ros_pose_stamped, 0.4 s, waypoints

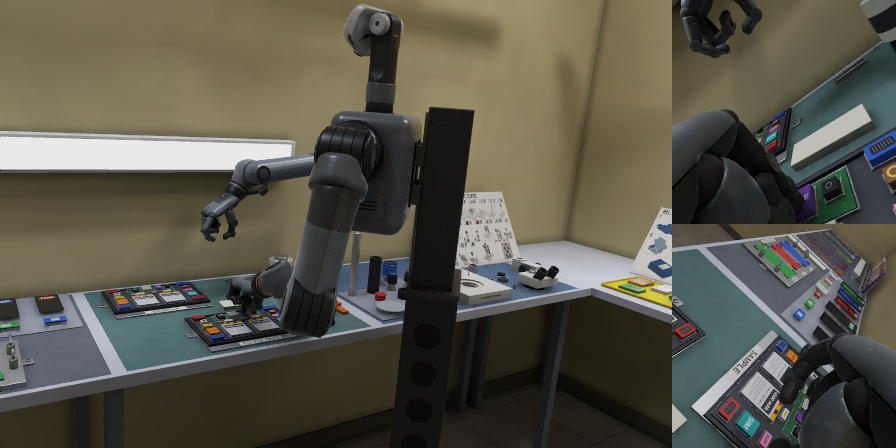R 515 -210 172, 0 0 -100, 59 81 0, 16, tips 17 24 107, 26 69 109, 6 44 74, -13 40 67. L 376 -71 34, 33 -22 -92, -76 51 -39, 0, tips 23 -43 81, 23 -47 124, 6 -44 75, -13 -40 67. Base. Camera -150 1271 588, 21 -96 -21, -97 -23 8
right_pose: {position: {x: 0.5151, y: -0.2104, z: 0.1719}, orientation: {x: 0.311, y: 0.950, z: 0.000, w: 0.001}}
right_gripper: {position: 0.0162}
right_thumb: {thumb_x: 0.0174, thumb_y: 0.0237, thumb_z: 0.1074}
right_index: {index_x: 0.0260, index_y: 0.0690, index_z: 0.1093}
right_middle: {middle_x: 0.0056, middle_y: 0.0438, middle_z: 0.0744}
right_ring: {ring_x: -0.0131, ring_y: 0.0400, ring_z: 0.0667}
left_pose: {position: {x: 0.3760, y: -0.0712, z: 0.0337}, orientation: {x: -0.461, y: 0.864, z: -0.177, w: 0.095}}
left_gripper: {position: 0.0000}
left_thumb: {thumb_x: 0.0234, thumb_y: -0.0432, thumb_z: 0.0807}
left_index: {index_x: 0.0235, index_y: -0.0468, index_z: 0.1236}
left_middle: {middle_x: 0.0056, middle_y: -0.0440, middle_z: 0.0749}
left_ring: {ring_x: -0.0131, ring_y: -0.0404, ring_z: 0.0666}
base: {forward: 0.0000, left: 0.0000, turn_left: 0.000}

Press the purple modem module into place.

right_pose: {position: {x: 0.5151, y: -0.2106, z: 0.1715}, orientation: {x: 0.311, y: 0.950, z: 0.000, w: 0.001}}
right_gripper: {position: 0.0166}
right_thumb: {thumb_x: 0.0175, thumb_y: 0.0234, thumb_z: 0.1074}
right_index: {index_x: 0.0266, index_y: 0.0690, index_z: 0.1092}
right_middle: {middle_x: 0.0056, middle_y: 0.0434, middle_z: 0.0740}
right_ring: {ring_x: -0.0132, ring_y: 0.0400, ring_z: 0.0668}
left_pose: {position: {x: 0.3747, y: -0.0692, z: 0.0318}, orientation: {x: -0.462, y: 0.865, z: -0.174, w: 0.094}}
left_thumb: {thumb_x: 0.0235, thumb_y: -0.0441, thumb_z: 0.0804}
left_index: {index_x: 0.0235, index_y: -0.0483, index_z: 0.1239}
left_middle: {middle_x: 0.0056, middle_y: -0.0440, middle_z: 0.0757}
left_ring: {ring_x: -0.0130, ring_y: -0.0404, ring_z: 0.0665}
